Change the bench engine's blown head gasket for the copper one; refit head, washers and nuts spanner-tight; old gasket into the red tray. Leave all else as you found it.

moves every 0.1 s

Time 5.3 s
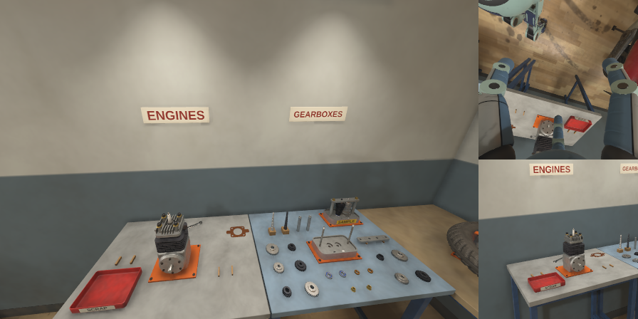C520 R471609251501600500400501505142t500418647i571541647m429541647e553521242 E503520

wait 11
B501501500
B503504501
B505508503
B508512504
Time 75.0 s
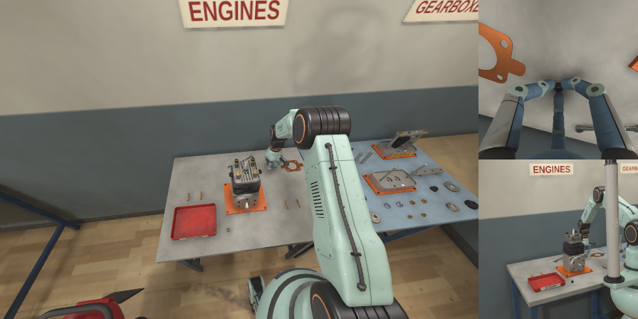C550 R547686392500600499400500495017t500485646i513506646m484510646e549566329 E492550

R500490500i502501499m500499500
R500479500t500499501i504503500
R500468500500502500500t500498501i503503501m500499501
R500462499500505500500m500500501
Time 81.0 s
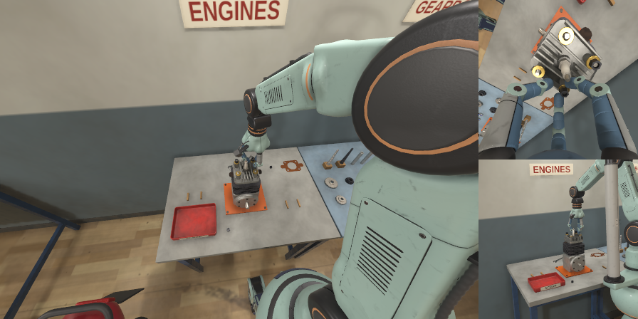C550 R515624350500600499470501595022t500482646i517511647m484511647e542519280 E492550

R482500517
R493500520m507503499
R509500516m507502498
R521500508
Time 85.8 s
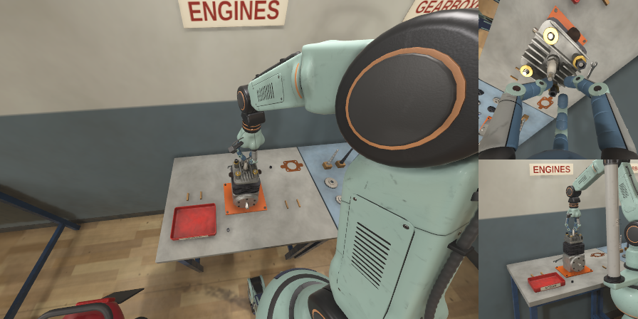C550 R511623355500600499470501595025t500481646i518509647m487518646e540520283 E492550

R510500516m503501499
R521500508
R525500501t500505499
R514500489t500505499
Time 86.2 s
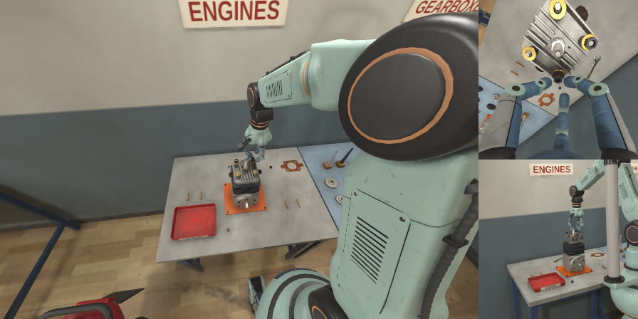C550 R518623357500600499470501595026t500479647i518509647m489519646e542521285 E492550

R501500478
R490499479
R485500488
R481500504i499495499
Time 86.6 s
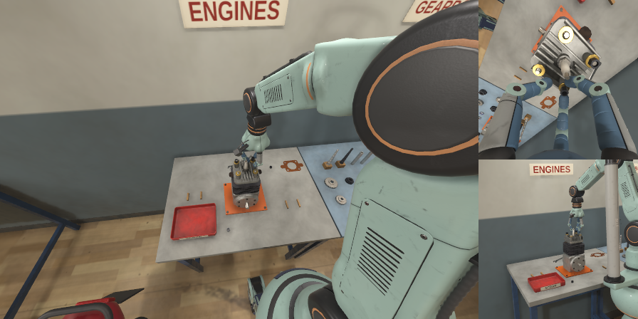C550 R514623351500600500470501595028t500481647i519509647m485520647e542519280 E492550

R481501517m504500499
R494500519m505501498
R511500516
R522500508
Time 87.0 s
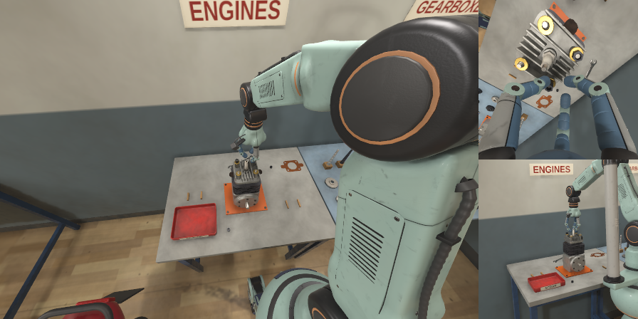C550 R513623357500600499470501595029t500477648i519508647m490521645e541521285 E492550

R525500501
R514500489t500504499
R500500478t500501500
R489499479
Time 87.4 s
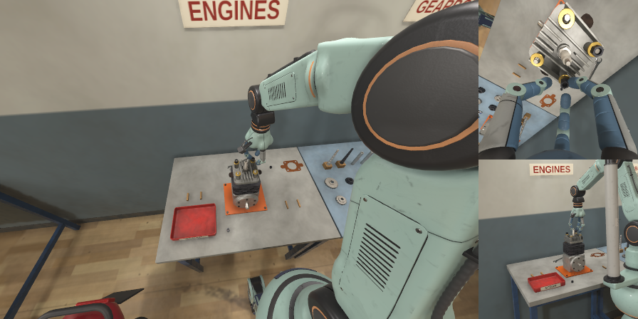C550 R518623352500600499470501595030t500480647i520515649m490521645e543519281 E492550

R485500487
R482500504i499496499
R482501517m504500499
R494500520m505500499
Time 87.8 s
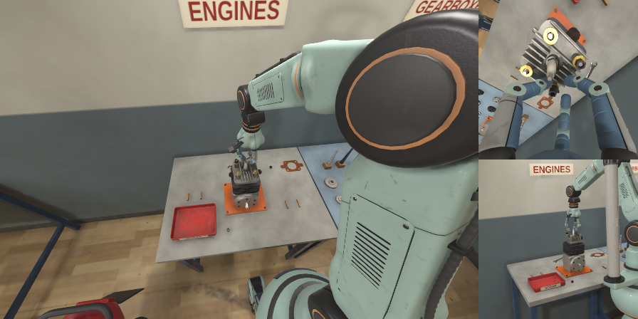C550 R511623355500600499470501595028t500480647i519508647m490522645e540520283 E492550

R511500516
R522500508
R524499501
R514500489t500504499
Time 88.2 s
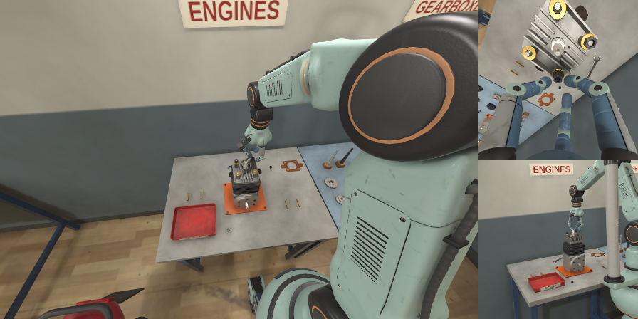C550 R518623357500600499470501595028t500479648i519508647m492523645e542521284 E492550

R501500477
R490500479i500497499
R484500488
R481500505i499496499
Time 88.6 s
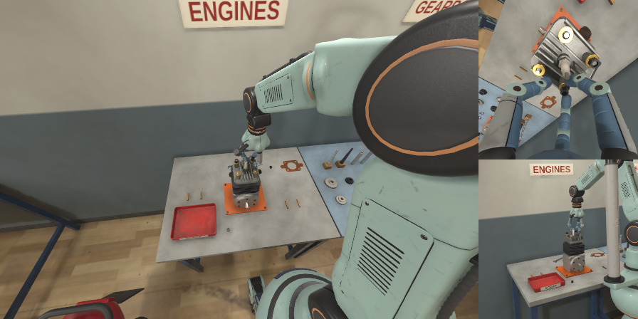C550 R514623351500600500470500595030t500479648i520508647m488524647e542519280 E492550

R482500517m504500498
R495500519m503501498
R511500516m502501499
R521500508
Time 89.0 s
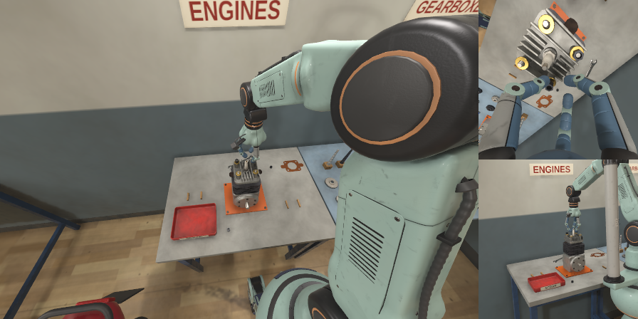C550 R514623357500600499470501595032t500474649i520507647m493525644e541521285 E492550

R524500501
R514500488t500504499
R501500477
R490500479
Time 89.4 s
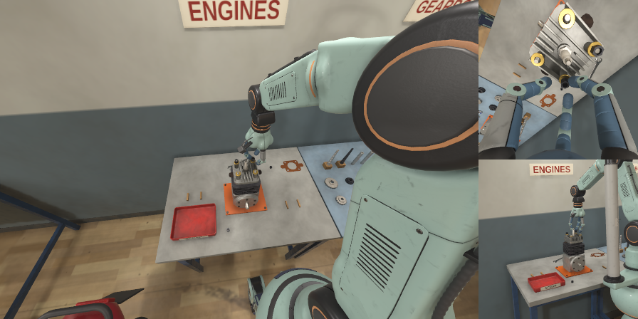C550 R518623353500600500470500595032t500479648i521515648m493524644e543519280 E492550

R486500488i499492499
R491500504
R499501514m503500499
R502500512
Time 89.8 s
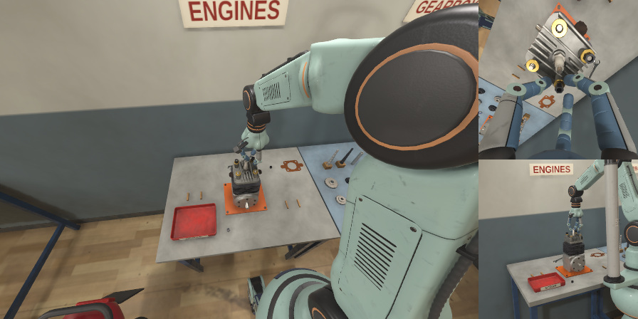C550 R515623354500600499470501595030t500479648i520507647m493526644e542520282 E492550

R501500504
hold
hold
Rt500502499i497501499m496493502
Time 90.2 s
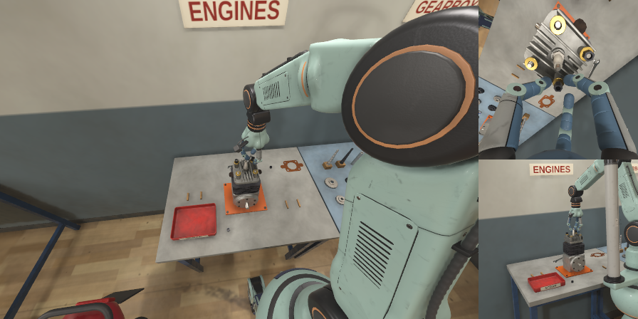C550 R515623354500600499470501595030t500479648i520507647m493526644e542520283 E492550

Ri496502499
Ri497502499m496494501
Rm496493501
Rm496493500
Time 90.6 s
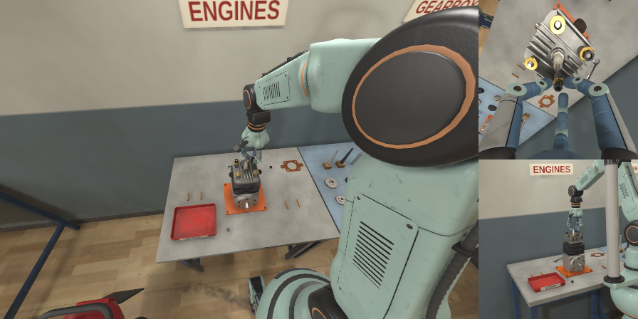C550 R515623354500600499470501595023t500481647i517509646m488517646e542520283 E492550

Ri500501500m496493500
Rm497495500
hold
hold
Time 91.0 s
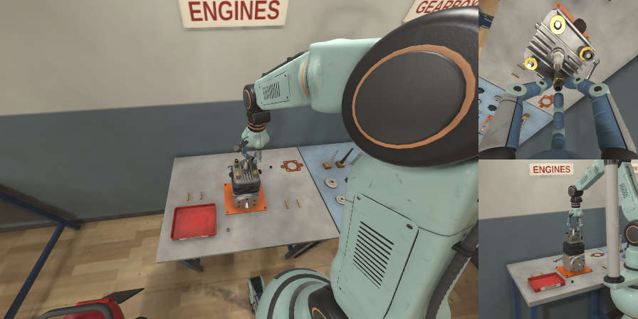C550 R515623354500600499470501595022t500481647i517510646m484510646e542520283 E492550

R498500507
R497500513
R506501509
R516501501t500505497
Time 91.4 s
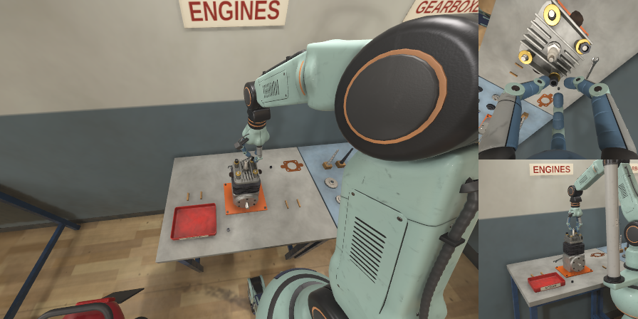C550 R516623357500600499470501595025t500476648i517510646m484510646e541521285 E492550

R512500488t500510495
R501500477501500500500t500505497
R490500479t500500501i500498500
R485500489t500497502i499489499
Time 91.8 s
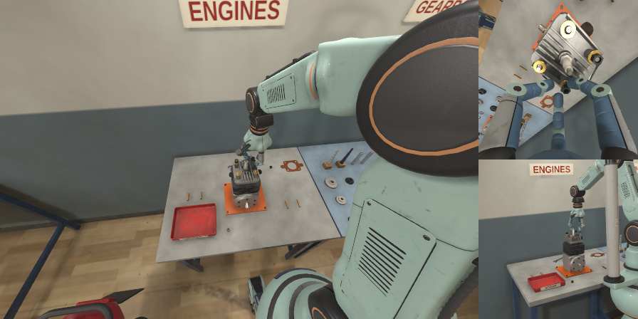C550 R516623350500600500470500595022t500483645i518512647m484510646e543518280 E492550

R481500505t500497502i498492499
R482500517
R494500520m506505500
R509501517m508504499
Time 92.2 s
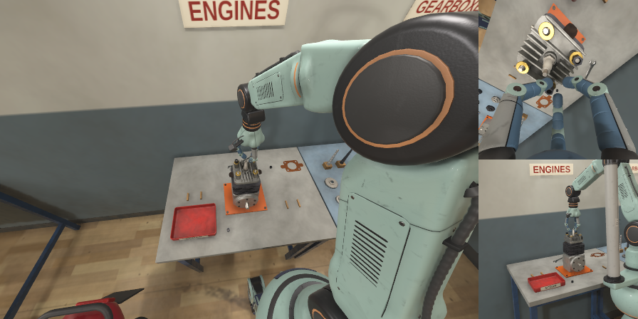C550 R512623356500600499470501595023t500480647i516507647m483510647e540521284 E492550

R520500509
R525500501t500505498
R515500489
R501500478
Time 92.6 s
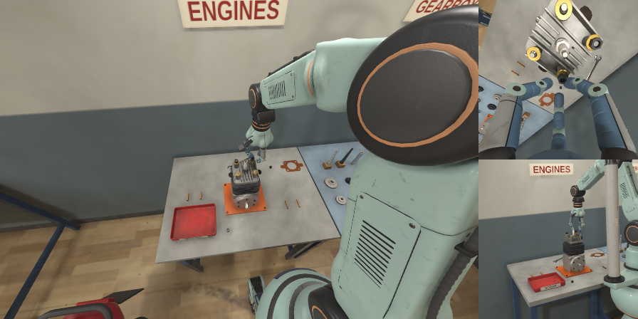C550 R518623354500600500470500595023t500481646i516513647m484511647e542520282 E492550

R489499478
R486500487
R492500504
R499501515m501501500
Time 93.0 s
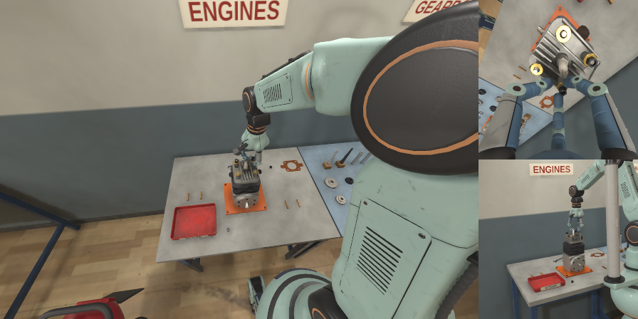C550 R515623352500600500470500595021t500482646i517507647m484510647e542519280 E492550

R501501512m503502499
hold
hold
Rm501500500
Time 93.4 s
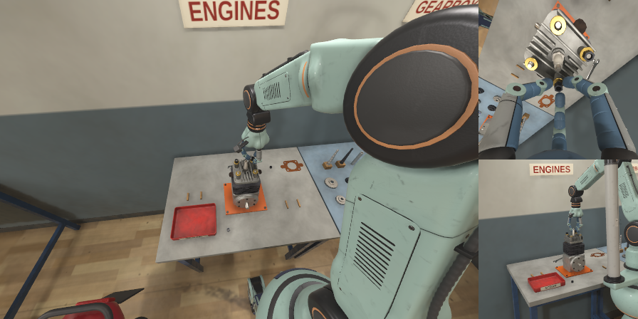C550 R515623354500600500470500595021t500482646i517507647m486512646e542520282 E492550

Rt500504501i494499500m502495501
R500500500500505500500
R500500500500511501500t500505500i494499500m503495500
R500500500500513501500t500506500i495498500m505496500
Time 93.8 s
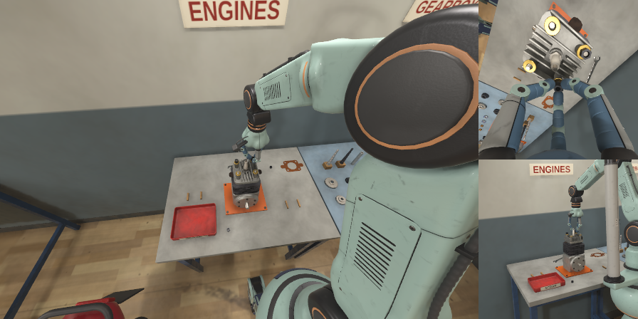C550 R515623354499600500480500598012t500486647i512507647m488507647e542520282 E492550

R500501500499513500500t500502500i499500500m505497500
R500501500499513500500t500505497i493496496m506496496
R499501500500512500500t500514491i480489486m518489487
R500501500500508500500t500523486i471483477m527484478
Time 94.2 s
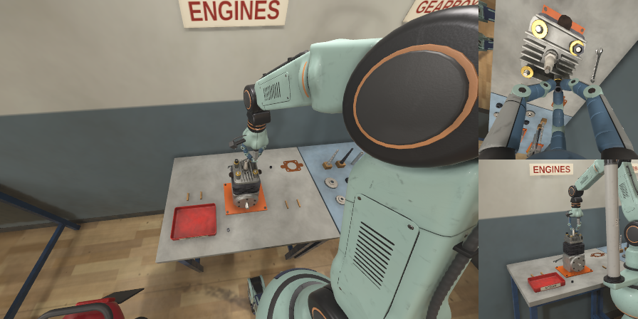C550 R515623354499600499498501600007t500488646i510506646m490506646e542520282 E492550

R500500500t500518490i476486483m522487484
hold
Ri477487484
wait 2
R500499500500496500500
